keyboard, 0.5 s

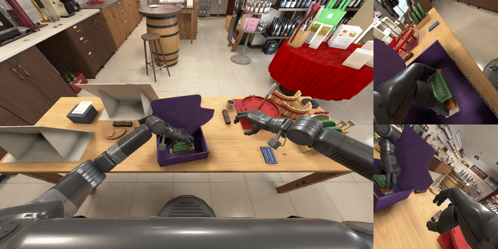R 256 463 351, -20 94 28, -53 -34 77, 51, tips 15 14 124, 24 80 126, 6 80 125, -10 40 66, -21 39 60. L -31 620 340, 0 100 0, -98 0 -18, 96, tips 16 12 123, 24 -105 125, 7 -106 125, -10 -40 66, -22 -39 59. Base. Head 0 52. Camera 1464, 0 78 62, 100 0 0

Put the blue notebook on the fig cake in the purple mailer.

L> d1 r66 w1 x1
